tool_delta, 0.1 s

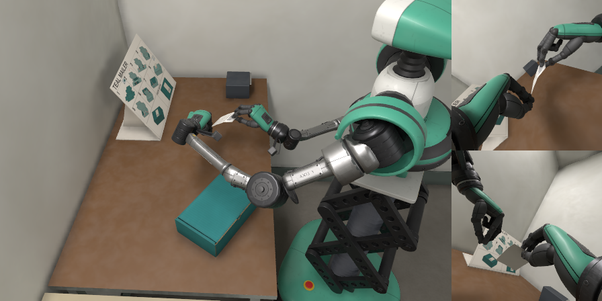R 24 852 1027, -81 38 45, -30 -93 23, 0, tips 14 43 124, 23 53 124, 5 53 125, -10 43 56, -22 41 51. L -82 871 976, 11 92 37, -26 39 -88, 0, tips 14 -40 123, 23 -48 125, 7 -50 125, -10 -41 60, -21 -40 55. Base. Camera 1028, -1 71 71, 100 2 0

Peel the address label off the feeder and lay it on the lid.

R501500499500500500500t503519492i498490496m500489494r500500500l500500500 L501501499500500500500t500498499i501499501m500501500r500500500l500500500 B487532494
